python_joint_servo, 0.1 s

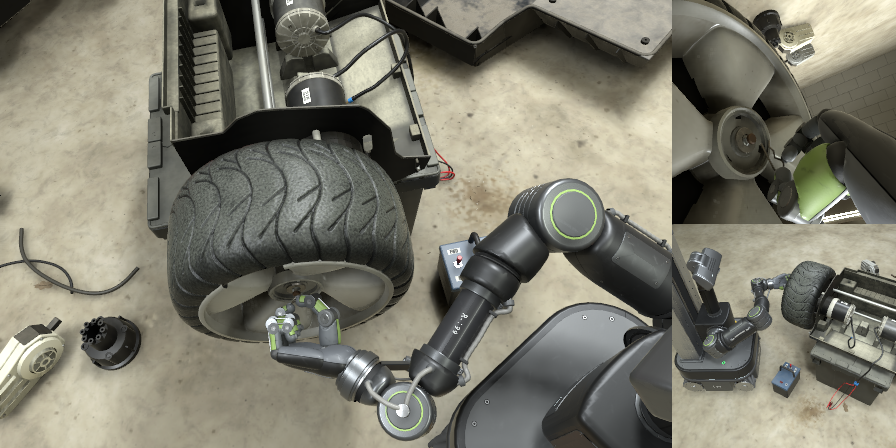R joints 116 -12 86 96 -153 -90 -15, 448 238 444, 91 -34 23, 41 83 -37, 2, tips 18 36 98, 23 59 95, 7 50 66, -12 47 59, -26 45 54. Torso joints 33. Camera 172 295 1119, 42 -23 -88, -63 -77 -10
arm.servo_j([2.029, -0.203, 1.497, 1.674, -2.663, -1.578, -0.254])
arm.gripper.move(0.002)
arm.move_thumb(0.018, 0.036, 0.098)
arm.move_index(0.023, 0.059, 0.095)
arm.move_middle(0.007, 0.050, 0.066)
arm.move_ring(-0.012, 0.047, 0.059)
arm.move_little(-0.026, 0.045, 0.054)
torso.move(0.033)

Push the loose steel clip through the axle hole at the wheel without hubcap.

arm.servo_j([1.925, -0.218, 1.543, 1.646, -2.763, -1.630, -0.324])
arm.gripper.move(0.000)
arm.move_thumb(0.019, 0.041, 0.095)
arm.move_index(0.023, 0.056, 0.094)
